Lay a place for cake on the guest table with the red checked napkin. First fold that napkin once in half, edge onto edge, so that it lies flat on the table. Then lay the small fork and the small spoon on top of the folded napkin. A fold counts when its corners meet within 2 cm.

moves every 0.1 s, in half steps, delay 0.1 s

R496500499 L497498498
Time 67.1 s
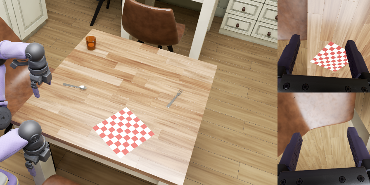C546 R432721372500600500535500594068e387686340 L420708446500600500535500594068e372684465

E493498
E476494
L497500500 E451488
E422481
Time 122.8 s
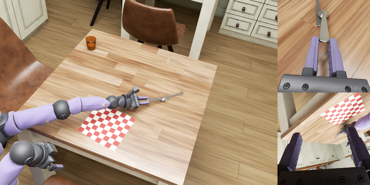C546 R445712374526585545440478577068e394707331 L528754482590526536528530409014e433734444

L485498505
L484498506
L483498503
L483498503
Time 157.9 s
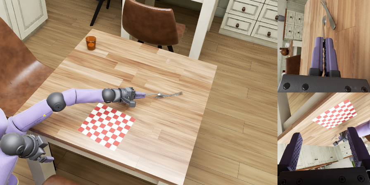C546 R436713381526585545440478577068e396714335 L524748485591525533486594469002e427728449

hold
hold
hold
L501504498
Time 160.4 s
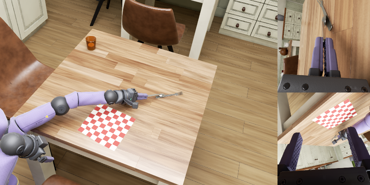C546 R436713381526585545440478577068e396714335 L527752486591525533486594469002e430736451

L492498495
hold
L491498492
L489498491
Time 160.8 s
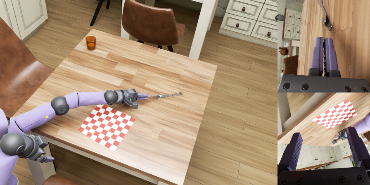C546 R436713381526585545440478577068e396714335 L527752486591525533486594469002e430736451

L490498486
L488500485
L485500486
L485498486
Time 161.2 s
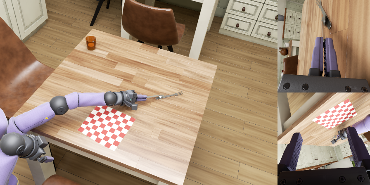C546 R436713381526585545440478577068e396714335 L526752484591524533486594469002e430732449

L487498484
L488498485
L489498488
L491498492
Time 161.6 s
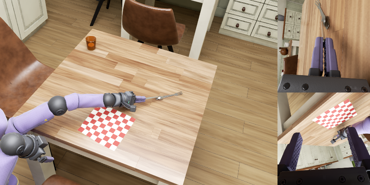C546 R436713381526585545440478577068e396714335 L524752482591525533486594469002e430728444

hold
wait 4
L496500495
hold
L495498497
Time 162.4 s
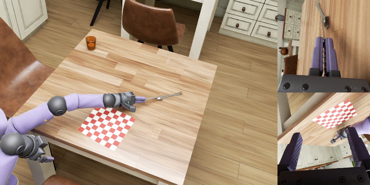C546 R435713381526585545440478577068e396714335 L524752481591525533486594469002e430727443

hold
hold
L495494497
L497490498
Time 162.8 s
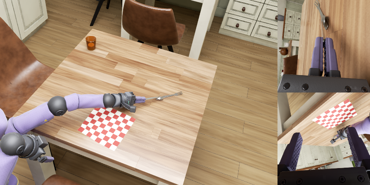C546 R436713381526585545440478577068e396714335 L524752481591525533486594469002e430727443

L502490501500502500500
L505490511
L508494510501502498500
L501498520
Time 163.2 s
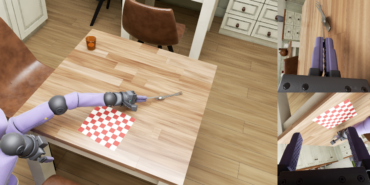C546 R436713381526585545440477577068e396714335 L526751482591525533485594469002e430730448

L494502520500498500500
L489504510
L492504495
L493504493
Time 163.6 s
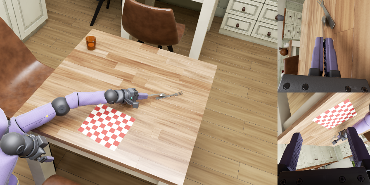C546 R436713382526585545440478577068e396714335 L527752487591525533485594469002e430737451

hold
hold
hold
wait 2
L492500495
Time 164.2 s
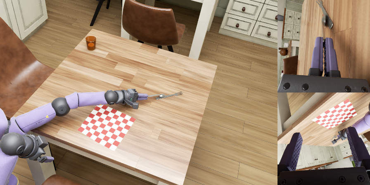C546 R436713381526585545440478577068e396714335 L527752486591525533485594469002e430738451

L491500492
hold
L490498489
L492498483499502502500
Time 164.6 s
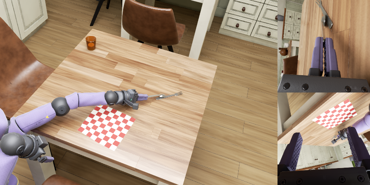C546 R436713381526585545440478577068e396714335 L527753486591525533486594469002e430737451

L492496480
L490498482
L492498480
L493498481
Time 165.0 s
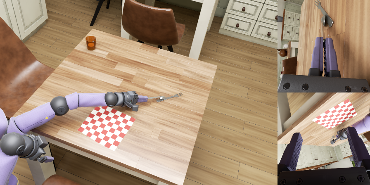C546 R436713381526585545440478577068e396714335 L527753483591526532485594469002e430734449

L492498483499498502500
L493496486
L492496487
hold
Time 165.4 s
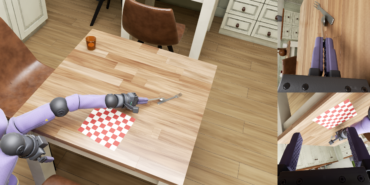C546 R436713381526585545440478577068e396714335 L527752480591527533484593468002e431731446

hold
hold
L492494497
L493488496502502501500
L497486491513506506500
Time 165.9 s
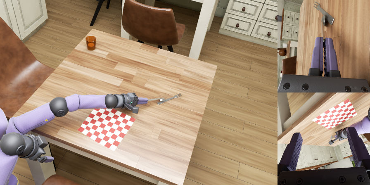C546 R436713381526585545440478577068e396714335 L527752480591527533484593468002e431730445

L500486488525510509500
L503490485533514512500
L503496485536514514500
L500502486533514515500
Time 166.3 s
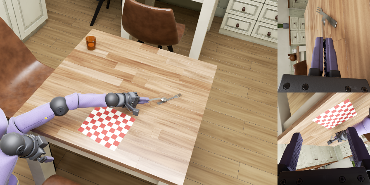C546 R436713381526585545440478577068e396714335 L529750478591528531476596485002e431732447

L499506487528512511500
L497508491517508507500
L493510493
L491508496
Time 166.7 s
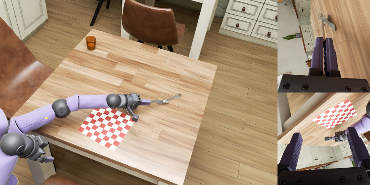C546 R436713381526585545440478577068e396714335 L530751476591530529467594507002e432736447

L491504496
hold
hold
hold
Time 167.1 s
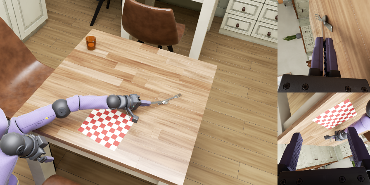C546 R436713381526585545440478577068e396714335 L530753476591530529467594507002e432736447

hold
hold
L488498497
hold
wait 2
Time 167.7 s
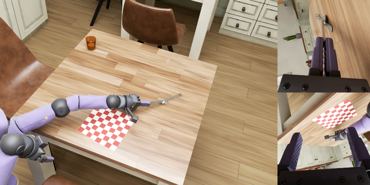C546 R436713381526585545440478577068e396714335 L530753476591530529467594507002e431735448

L489498498
L488500500
L487500501498498499500
L486498500
L483498501496498499500
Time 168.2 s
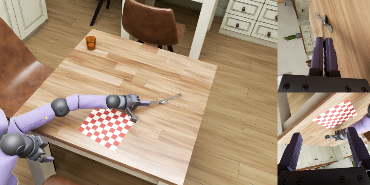C546 R436713381526585545440478577068e396714335 L529753477591529529467594507002e431734448

L480498506494498498500
L477498509
L477498509
L477498509
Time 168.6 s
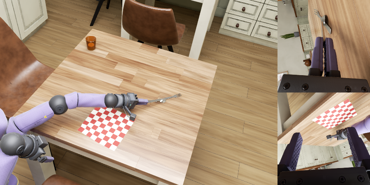C546 R436713381526585545440478577068e396714335 L527753479591529529468595504002e429730448

L478498507
L480498508499500502500
L482498510
L483498508
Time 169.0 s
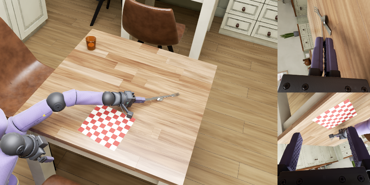C546 R436713381526585545440477577068e396714335 L524753481591530529468595503002e427727450

L486498503
hold
hold
hold
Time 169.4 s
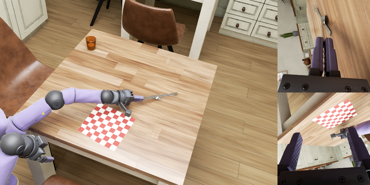C546 R436713381526585545440477577068e396714335 L522753483591530529467595503002e426726451

hold
hold
L495498497
hold
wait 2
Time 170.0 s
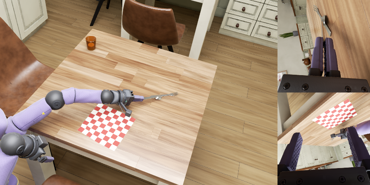C546 R436713381526585545440478577068e396714335 L522753483591530529467595503002e426727451

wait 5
L493500496e503510509
Le495516518
Le494522527
Le495524526
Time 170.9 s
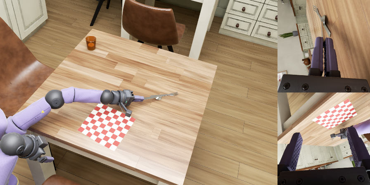C546 R436713381526585545440477577068e396714335 L522753483591530529467595503002e425728453

Le497526522
Le500526519
L492496497e501522513
L492490497
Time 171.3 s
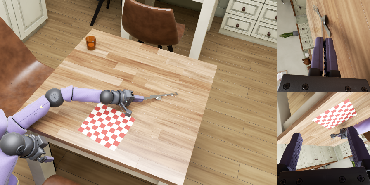C546 R436713381526585545440478577068e395714335 L522753483591530529467594503002e423732459

L496486499495498497500
L501482503487494491500
L503486509477488487500
L506490513471486486500
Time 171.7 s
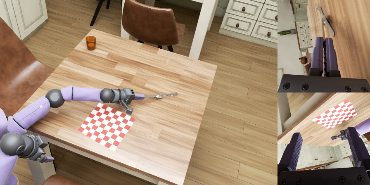C546 R436713381526585545440478577068e396714335 L523750484591529530471596495002e423733459

L506494513469486485500
L505500511474486485500
L501504506481490490500
L497508501
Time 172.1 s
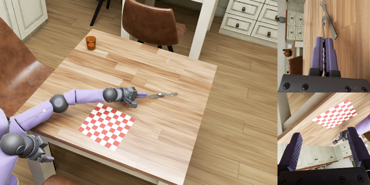C546 R436713381526585545440478577068e396714335 L526750487590527533482594472002e428737455

L492508497
L491506496
L491504496
L492502495
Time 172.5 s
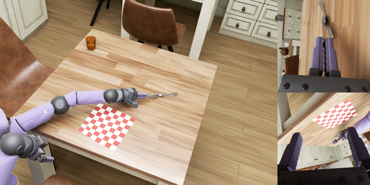C546 R435713381526585545440478577068e396714335 L526752488590526533484594470002e429739455

L491502492
L490500486
L489498481
L488496475502502504500
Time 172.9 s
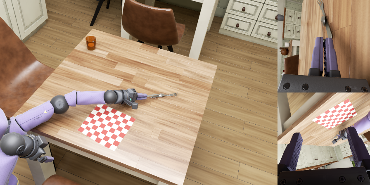C546 R436713381526585545440478577068e396714335 L526752486590526534484594470002e428738455

L485498471
L485498471
L487498472e498482492
L487500472499500502500e499484490
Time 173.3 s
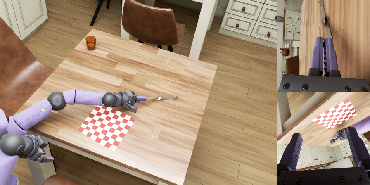C546 R436713381526585545440478577068e396714335 L525752481590527533482594471002e426733455

L487498472
L487498472
L490498475
L490498482
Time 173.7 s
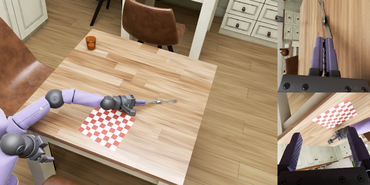C546 R436713381526585545440478577068e396714335 L524752476590528533482594471002e425730455

L492498487
hold
hold
hold
L494494498
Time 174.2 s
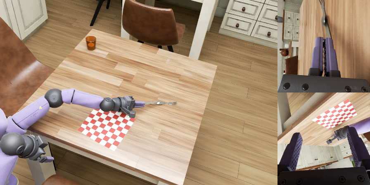C546 R436713381526585545440478577068e396714335 L523752474590528533482594471002e424729456

L494488498502502501500
L497484498511508505500
L499484497521516509500
L501490498528522511500
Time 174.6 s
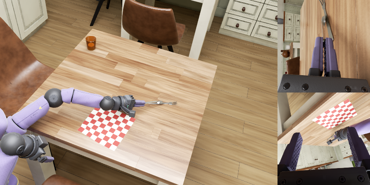C546 R436713381526585545440478577068e396714335 L524750474590529532479594475002e424728455

L502494497531524511500
L502502497531524508500
L501510498526520508500
L497510498516512505500
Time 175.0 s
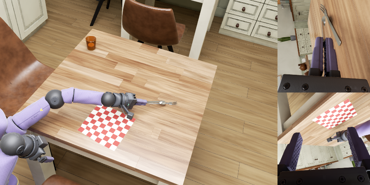C546 R436713381526585545440478577068e396714335 L526749474593530522469595500002e425729454

L492510497506504502500
L493508496
L493504496
L492504497
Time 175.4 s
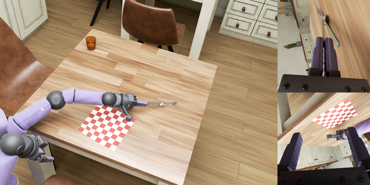C546 R435713381526585545440478577068e396714335 L526752474593531519467594508002e426732455

L491502499
L489500502
L487500506499498502500
L482498512499496502500
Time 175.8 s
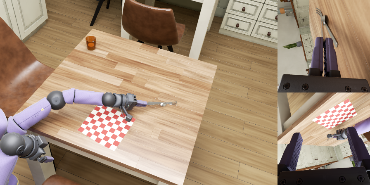C546 R436713381526585545440478577068e396714335 L526753475593531519467594508002e426732456

L479496517500494500500
L478496519500494500500
L475496520501494503500
L474498519
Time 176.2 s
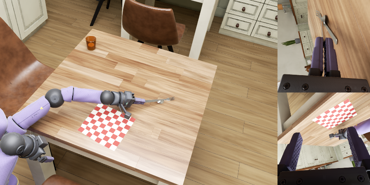C546 R436713381526585545440478577068e396714335 L523752479592531522466594507002e424730457

L474498519499496502500
L473498516499494502500
L471498515500494500500
L470496514500494500500
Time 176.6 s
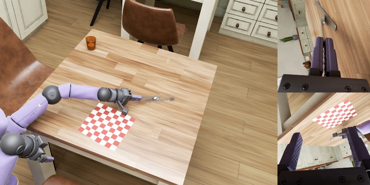C546 R436713381526585545440477577068e396714335 L519752483591533526465593505002e420728460

L471498512499496502500
L476498508499496502500
L482498502
L488498500
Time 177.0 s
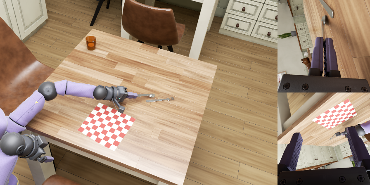C546 R435713381526585545440477577068e396714335 L514752487590534529464593503002e416726463

hold
hold
hold
L494490498
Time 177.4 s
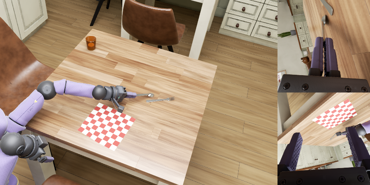C546 R436713381526585545440477577068e396714335 L513752487590534529464593503002e415726464

L495482497
L506478487
L521480475501502498500
L537488465501504498500
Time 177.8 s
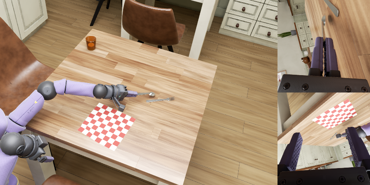C546 R435713381526585545440478577068e396714335 L515749485590534529464593503002e416725462

L544494459498504499500
L540504461498504499500
L531510468499504497500
L513514480
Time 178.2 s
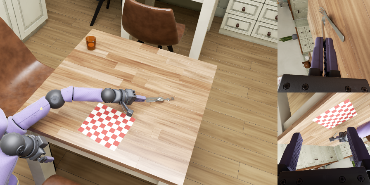C546 R436713381526585545440478577068e396714335 L525749478590534526464593504002e425730455

L498514492
L491510499
L490506501
L489504502
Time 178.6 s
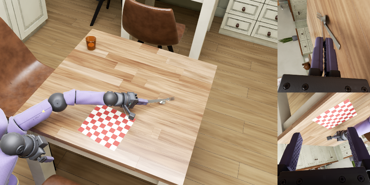C546 R435713381526585545440478577068e396714335 L527752477591533525465594504002e428733453

L488500507500498500500
L484498513499496502500
L479498517499494502500
L476498518500494500500
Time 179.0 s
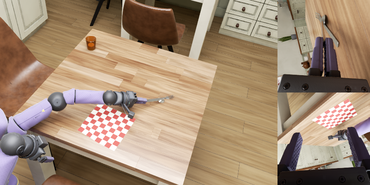C546 R436713381526585545440477577068e396714335 L525752479590534527464593503002e427733454

L476496518500496500500
L476496515500496500500
L472498513500494500500
L471496512500494500500
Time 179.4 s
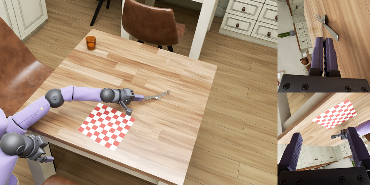C546 R436713381526585545440478577068e396714335 L521752484589534530464593501002e424730456

L469498511
L474500507499496502500
L481500504e496500507
Le498506506
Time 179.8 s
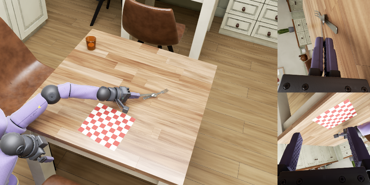C546 R435713381526585545440477577068e396714335 L517752487588534533464593500002e421725457

hold
hold
hold
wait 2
L492502495
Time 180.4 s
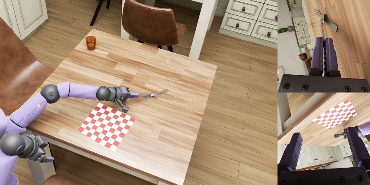C546 R436713381526585545440477577068e396714335 L517752487588534533464593500002e420725458

hold
L493500496
L493500496500500500500
hold
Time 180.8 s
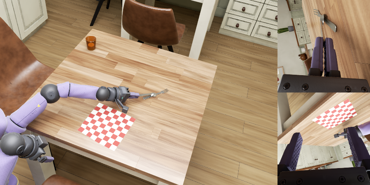C546 R436713381526585545440478577068e396714335 L517752487588534533464593500002e420725458

L493494496
L493484496
L500480493502502501500
L513486484503506502500
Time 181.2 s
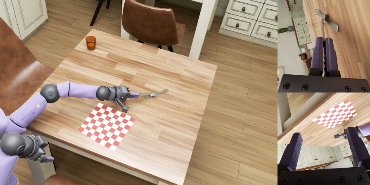C546 R436713381526585545440478577068e396714335 L517750486588535533463593500002e420725458

L513498487502508501500
L503508495
L494510498
L492508497
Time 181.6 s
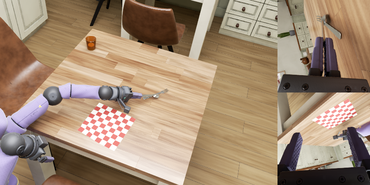C546 R436713381526585545440478577068e396714335 L520751485589535530463593502002e422728458

L488504500
L485502505500498500500
L479500510502496501500
L472498513501494503500
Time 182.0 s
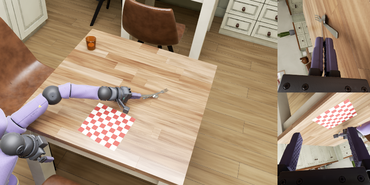C546 R436713381526585545440478577068e396714335 L518752486589535530463593502002e421728458

L468496515499494502500
L465496517499494502500
L465498517499494502500
L466498516500494500500e481496514
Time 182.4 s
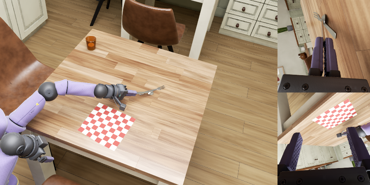C546 R436713381526585545440477577068e396714335 L512751490587536534461592500002e417724460

L465498513500494500500
L465498513499492502500
L469498511
L476498508500496500500
